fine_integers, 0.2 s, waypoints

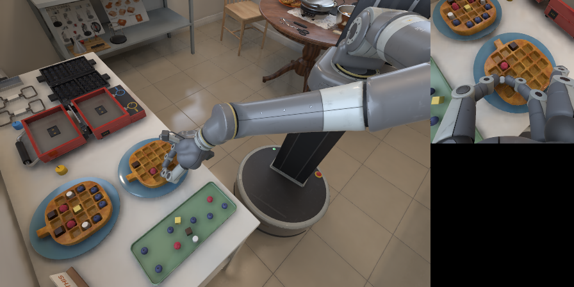R 622 -312 56, 40 -50 -77, -78 -63 0, 9, tips 0 -17 176, 30 109 169, 0 15 178, -30 109 169. Camera 823 -2 635, -51 -34 -79, -60 80 5
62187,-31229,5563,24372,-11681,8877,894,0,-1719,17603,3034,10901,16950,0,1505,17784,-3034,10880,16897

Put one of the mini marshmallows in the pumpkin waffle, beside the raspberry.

62157,-31275,5220,24368,-11692,8896,0,0,-1525,17551,3034,11251,16700,0,1255,17734,-3034,10852,16915
